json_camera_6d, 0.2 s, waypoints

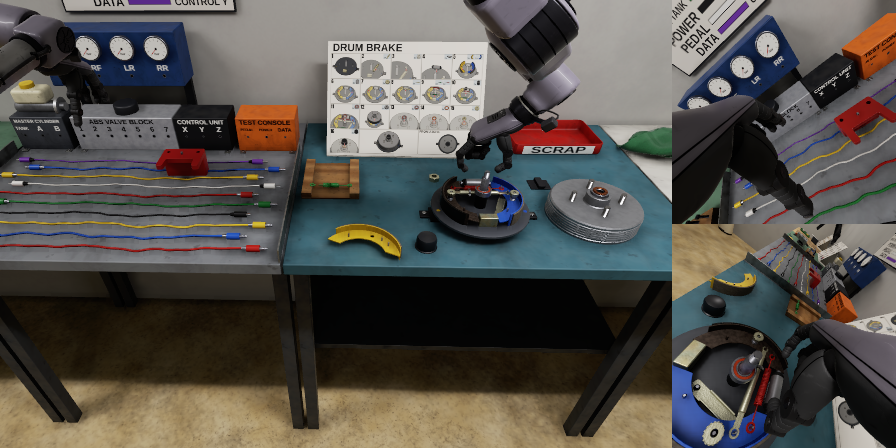R 325 -123 1007, 1 78 63, -99 -10 14, 37, tips 15 11 115, 24 82 116, 5 43 74, -11 40 66, -27 38 59. L -540 -253 985, 1 78 63, -1 63 -78, 96, tips 15 12 123, 26 -105 124, 5 -106 125, -16 -106 122, -40 -102 103. Base. Camera 635, -1 -78 -63
{"right": {"position": [0.325, -0.123, 1.007], "rotation": [-0.172, 0.618, -0.767, -0.985, -0.102, 0.138], "gripper": 0.037, "thumb": [0.015, 0.011, 0.115], "index": [0.024, 0.082, 0.116], "middle": [0.005, 0.043, 0.074], "ring": [-0.011, 0.040, 0.066], "little": [-0.027, 0.038, 0.059]}, "left": {"position": [-0.540, -0.253, 0.985], "rotation": [1.000, -0.003, -0.012, -0.008, 0.626, -0.780], "gripper": 0.096, "thumb": [0.015, 0.012, 0.123], "index": [0.026, -0.105, 0.124], "middle": [0.005, -0.106, 0.125], "ring": [-0.016, -0.106, 0.122], "little": [-0.040, -0.102, 0.103]}, "base": [0.000, 0.000, 0.000]}

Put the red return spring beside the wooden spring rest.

{"right": {"position": [0.325, -0.115, 1.014], "rotation": [-0.172, 0.617, -0.768, -0.985, -0.101, 0.140], "gripper": 0.037, "thumb": [0.015, 0.011, 0.115], "index": [0.024, 0.082, 0.116], "middle": [0.005, 0.043, 0.074], "ring": [-0.012, 0.040, 0.066], "little": [-0.027, 0.038, 0.059]}, "left": {"position": [-0.540, -0.253, 0.985], "rotation": [1.000, -0.003, -0.012, -0.008, 0.626, -0.780], "gripper": 0.096, "thumb": [0.015, 0.012, 0.123], "index": [0.026, -0.105, 0.124], "middle": [0.005, -0.106, 0.125], "ring": [-0.016, -0.106, 0.122], "little": [-0.040, -0.102, 0.103]}, "base": [0.000, 0.000, 0.000]}
